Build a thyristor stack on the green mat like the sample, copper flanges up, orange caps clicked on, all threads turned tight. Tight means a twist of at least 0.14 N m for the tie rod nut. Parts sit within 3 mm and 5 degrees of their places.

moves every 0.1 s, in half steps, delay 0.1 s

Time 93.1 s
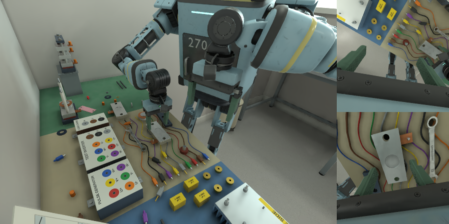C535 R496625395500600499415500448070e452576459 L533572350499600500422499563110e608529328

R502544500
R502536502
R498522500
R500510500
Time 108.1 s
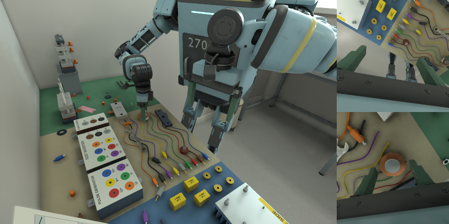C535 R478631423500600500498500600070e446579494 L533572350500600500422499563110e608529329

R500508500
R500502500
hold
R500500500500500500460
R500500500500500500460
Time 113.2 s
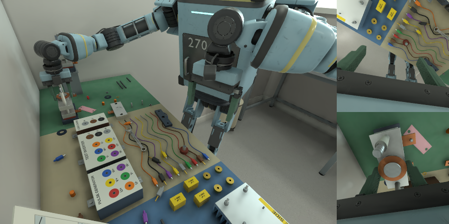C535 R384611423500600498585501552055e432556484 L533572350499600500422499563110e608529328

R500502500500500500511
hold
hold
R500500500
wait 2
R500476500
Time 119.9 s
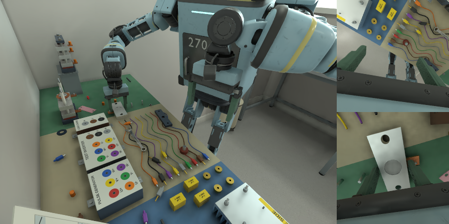C535 R442633436499600499411499453063e436559512 L533572350499600500422499563110e608529329

R500500500500500498460
R500500500500500498460
R500498498500500500460
R500498498500500500490
R500498500500500500490
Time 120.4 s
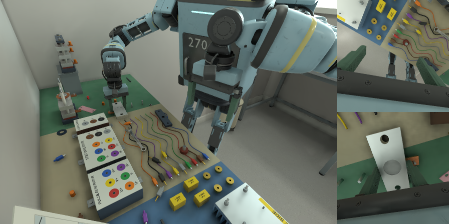C535 R442633436500600499412500453056e436559511 L533572350500600500422499563110e608529329

R500498500500500500490
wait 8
R498482500500506500500
R496466501500514500500
R489456504500524500500
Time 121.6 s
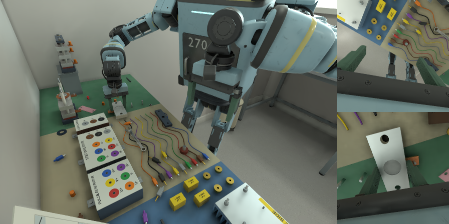C535 R442630436500600499410500456056e436558512 L533572350500600500422499563110e608529329

R484452507500534500500
R480450506500538500500
R478452508500538500500
R478454508500536500500
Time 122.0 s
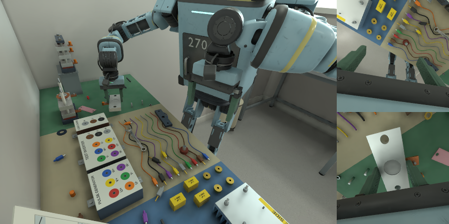C535 R438620438500600499402500480056e435554514 L533572350500600500422499563110e608529329

R478454510500536500500
R478456510500538500500
R476456509500538500500
R476454507500536500500
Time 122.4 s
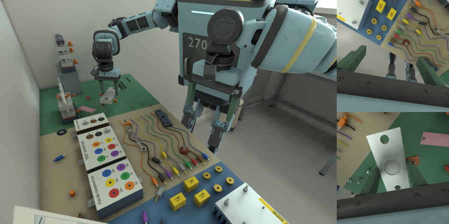C535 R433611440500600499400500509056e434549517 L533572350500600500422499563110e608529329

R476454509500536500500
R476454509500538500500
R476456509500538500500e496474509
R474454509500538500500
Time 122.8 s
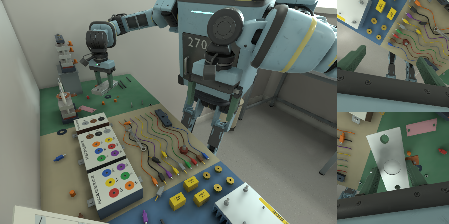C535 R428601442500600499407501537056e433545519 L533572350500600500422499563110e608529329

R476456509500536500500
R476454509500536502500
R476454509500538500500
R476454509500538500500
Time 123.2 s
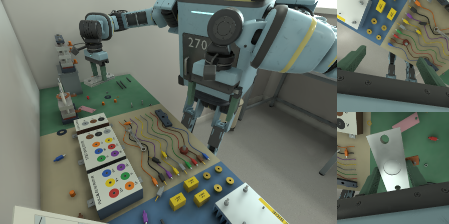C535 R423592444500600499421500561056e433540521 L533572350500600500422499563110e608529329

R476456509500536500500
R478456508500536500500
R478458508500534500500
R482468506500526500500
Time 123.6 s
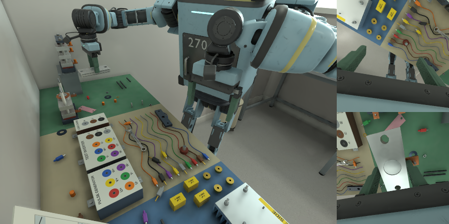C535 R417582446500600499441501581056e433538522 L533572350500600500422499563110e608529329

R489478504500518500500
R493488503
hold
hold
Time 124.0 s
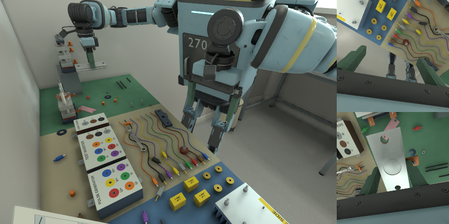C535 R415578447500600499451501587056e432536522 L533572350500600500422499563110e608529329

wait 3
R502498498
hold
hold
R500498500
hold
hold
B501502500
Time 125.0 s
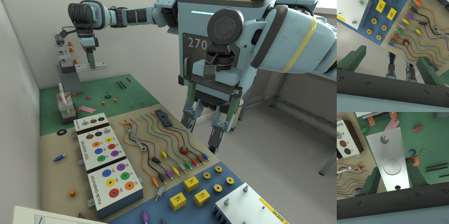C535 R415579447500600499451501587056e432536522 L533572350500600500422499563110e608529329

B505507500
B511515500
B517522501
B520528501
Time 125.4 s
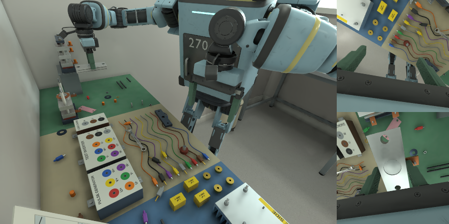C535 R416579444500600498451502587056e433536518 L534572347500600500422500563110e609529325

B522531501
B523531501
B522529501
B519526501
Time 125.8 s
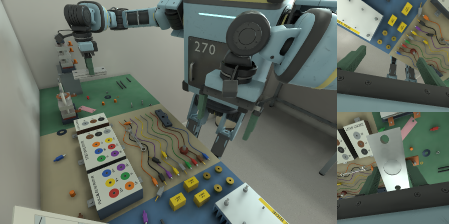C535 R421579427500600499450501587056e437536502 L539572330499600500422499562110e613529310

B515521501
B510513500
B504505500
hold
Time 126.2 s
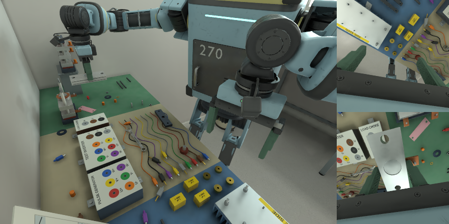C535 R424579415500600499450501587056e440537490 L543572319499600501422499562110e617529298

hold
hold
hold
hold
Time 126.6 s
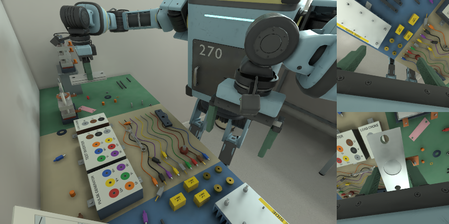C535 R423579416500600498450501587056e440536491 L542572320500600500422500562110e617529298

hold
R500498502
hold
hold
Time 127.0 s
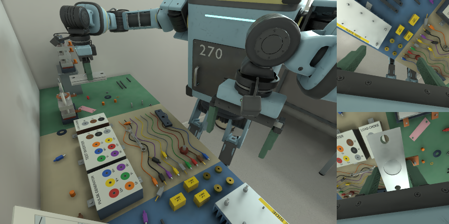C535 R423579415500600499450501587056e440536490 L542572319500600500422499562110e617529298

R496498501500508500500
R489500504500518500500
R484502507500528500500
R480502508500534500500
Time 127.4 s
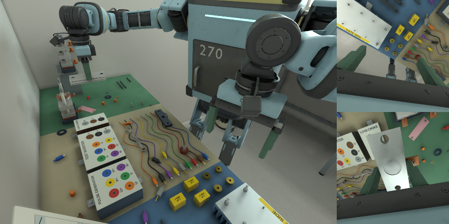C535 R422579416500600499456501590056e440536490 L542572319500600500422499562110e617529298

R478502510500536500500
R478502510500536500500
R478502510500538502500
R478502510500538502500
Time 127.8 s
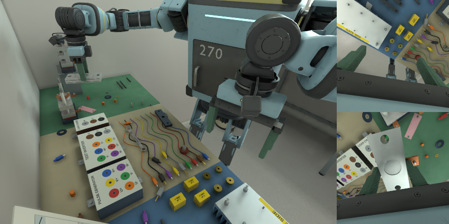C535 R418580418500600498481502598056e441536491 L542572319500600500422499562110e617529298

R478504510500536500500
R478504510500536500500
R479502510500536500500
R478502510500538500500
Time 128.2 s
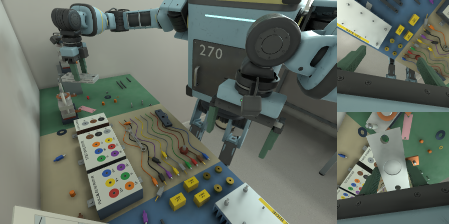C535 R413582420500600498509502600056e441536492 L542572319500600500422499562110e617529298

R478502510500538500500
R478502510500536500500
R478502510500536500500
R478504508500536500500
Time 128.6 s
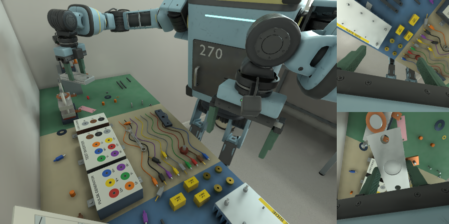C535 R407583422500600498537502593056e441537492 L542572319500600500422499562110e617529298

R478504510502536500500
R479502510502538500500
R480502508500538500500
R478502510500536500500
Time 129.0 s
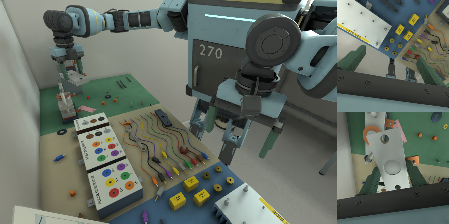C535 R403584424500600499562501578056e441537491 L542572319500600500422499562110e617529298

R478502510500534502500
R480502508500534502500
R486502507500526500500
R491500504500518500500
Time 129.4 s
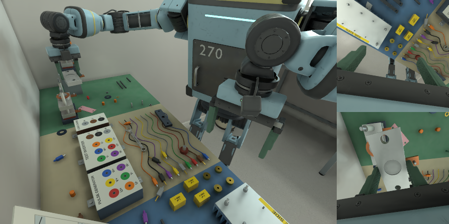C535 R398585426499600499581501559056e441538491 L542572319500600500422499562110e617529298

hold
R498498500500502500500
R500498500
hold
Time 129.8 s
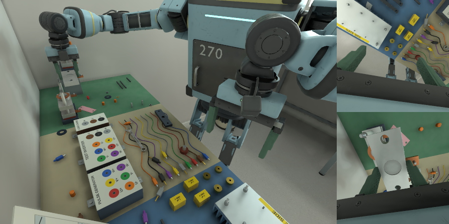C535 R396585426499600499586501552056e441538490 L542572319500600500422499562110e617529298

R498496500
R485498495
R469502491
R458504487
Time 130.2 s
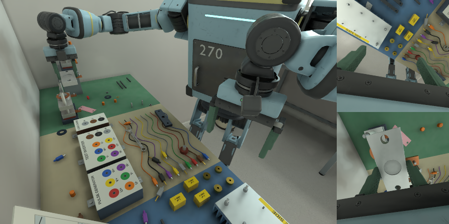C535 R394585426500600499586501552056e440539489 L542572319499600500422499562110e617529298

R454502486
R464502488
R477502493
R490508498
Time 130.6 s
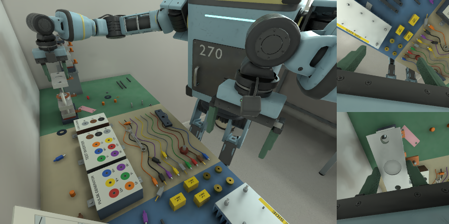C535 R385587423500600499585501552056e438542480 L542572319500600500422499562110e617529298

R496516499e498498498
R500524500
R502526500
R504520501
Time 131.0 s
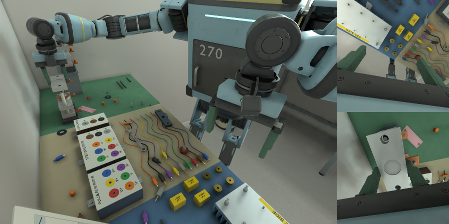C535 R384591423499600499586501552056e438542479 L542572319500600500422499562110e617529298

R502510500
R498502500
R497500497
R497500497
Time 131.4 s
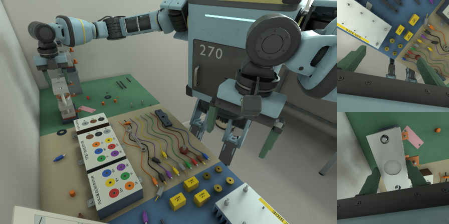C535 R384594423499600499586501552056e438543479 L542572319499600500422499562110e617529298

R497502497
R500500500
R502498500
R502498502
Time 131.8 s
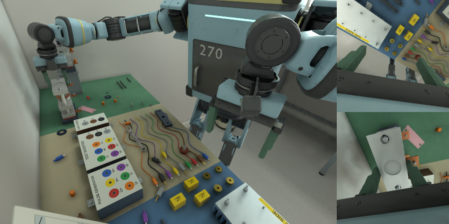C535 R384594423500600499586501552056e438544479 L542572319500600500422499562110e617529298

R502498502
hold
hold
hold
R500502498
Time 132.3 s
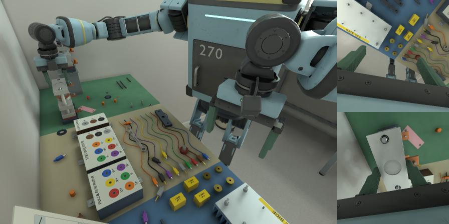C535 R384595423499600499586501552056e438544479 L542572319500600500422499562110e617529298

R500506498
R502514500
R502518500
R500526500
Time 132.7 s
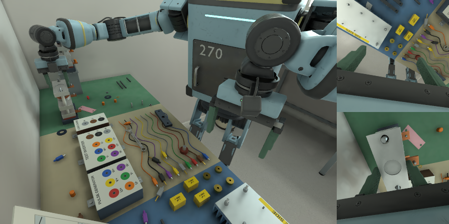C535 R384597423499600499586501552056e438544479 L542572319500600500422499562110e617529298

R500528500
R500522500
R500512500
R500504500
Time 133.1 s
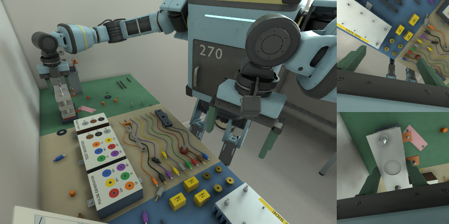C535 R384603423499600499586501552056e439546479 L542572319500600500422499562110e617529298

R502500500
hold
hold
R500502500500500498510
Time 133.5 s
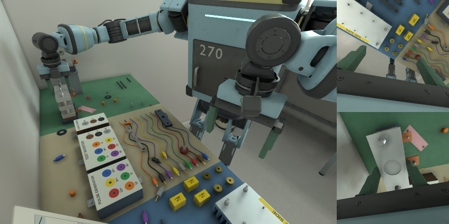C535 R384603423499600499586501552056e439547479 L542572319500600500422499562110e617529298

R500502500500500498506
R500502500500500500500
hold
hold
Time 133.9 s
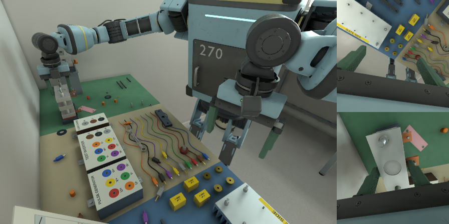C535 R384603423500600499585501552062e439547478 L542572319500600500422499562110e617529298

hold
R500476500
R502448498
R507420497500494500500
R515410495500486500486
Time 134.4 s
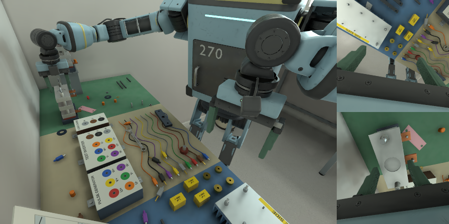C535 R385598423499600499586501552062e438545479 L542572319500600500422499562110e617529298

R533422489500484500500
R553448481500484500500
R571476472500484500500
R587502465500482498500e504496517
